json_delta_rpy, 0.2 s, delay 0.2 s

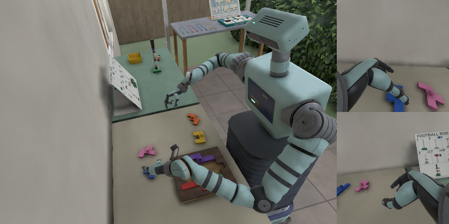R 449 -301 130, 33 69 -64, 90 -43 0, 20, tips 13 17 105, 13 62 105, 5 36 63. L 627 29 96, 17 -78 -60, -98 -21 0, 48, tips 13 4 104, 13 -77 107, 5 -37 63. Base. Camera 607 590 848, -12 -76 -64, -97 23 -10

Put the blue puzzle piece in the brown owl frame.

{"left": {"position": {"x": 1.3, "y": -7.6, "z": -22.0}, "rotation": {"roll": 0.5, "pitch": 0.4, "yaw": -0.2}, "grip": 0.38, "thumb": {"thumb_x": 0.1, "thumb_y": -5.8, "thumb_z": -0.4}, "index": {"index_x": 0.0, "index_y": 8.7, "index_z": -0.3}}}
